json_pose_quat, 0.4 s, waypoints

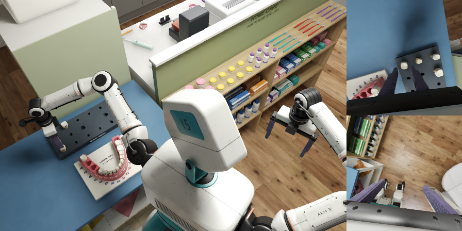R 412 -155 293, 0 0 -100, 0 -100 0, 128. L -60 711 99, 0 0 -100, 40 92 0, 42. Base. Camera -284 -199 1235, 47 40 -79, 61 -79 -4
{"right": {"position": [0.412, -0.155, 0.293], "rotation": [0.000, -1.000, 0.000, 0.000], "gripper": 0.128}, "left": {"position": [-0.060, 0.711, 0.099], "rotation": [0.002, -0.204, -0.979, 0.000], "gripper": 0.042}, "base": [0.000, 0.000, 0.000]}

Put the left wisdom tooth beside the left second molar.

{"left": {"position": [-0.062, 0.712, 0.051], "rotation": [0.002, -0.215, -0.977, -0.001]}}
